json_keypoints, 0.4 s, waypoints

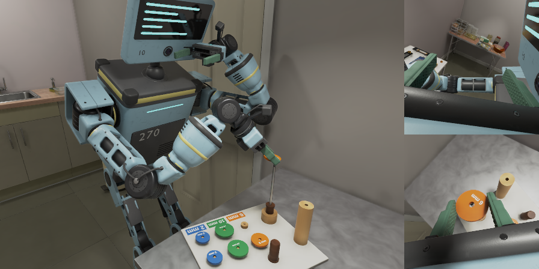R 581 82 253, 47 52 -71, 75 -67 0, 50. L 303 12 533, 15 -98 -14, -98 -17 13, 110. Base. Camera 915 -541 580, -67 65 -35, 70 71 -1
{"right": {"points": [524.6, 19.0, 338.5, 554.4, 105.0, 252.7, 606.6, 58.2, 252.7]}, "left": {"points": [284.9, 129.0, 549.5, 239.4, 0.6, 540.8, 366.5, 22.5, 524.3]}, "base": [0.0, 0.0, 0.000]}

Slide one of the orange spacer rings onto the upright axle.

{"right": {"points": [529.0, 29.7, 328.2, 561.1, 113.9, 242.7, 609.1, 70.9, 242.7]}, "left": {"points": [284.8, 128.8, 549.5, 239.3, 0.4, 540.8, 366.4, 22.3, 524.3]}}
